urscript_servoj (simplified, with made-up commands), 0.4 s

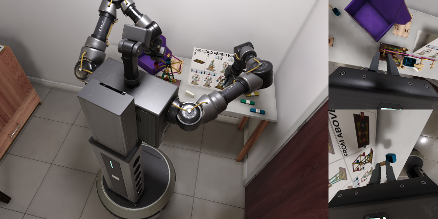R joints 106 35 -119 80 -69 27 8, 579 -312 96, -10 19 -98, -80 -60 -4, 15. L joints 128 9 -112 128 -70 5 41, 460 111 206, 36 10 -93, 27 -96 0, 21. Torso joints 561. Base. Camera -501 -404 1174, 54 25 -80, 47 -88 5
right: servoj([1.8442, 0.6155, -2.0709, 1.3931, -1.2085, 0.4788, 0.1396])
right: rq_move(221)
left: servoj([2.2388, 0.1506, -1.9536, 2.2310, -1.2176, 0.0789, 0.7099])
left: rq_move(207)
set_torso([0.561])
set_base([0.000, 0.000, 0.0000])

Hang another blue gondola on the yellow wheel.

right: servoj([1.8188, 0.6194, -1.9633, 1.6377, -1.0432, 0.4908, 0.0662])
right: rq_move(226)
left: servoj([2.2403, 0.1501, -1.9527, 2.2307, -1.2180, 0.0806, 0.7099])
left: rq_move(212)
set_base([0.000, 0.000, -0.0002])
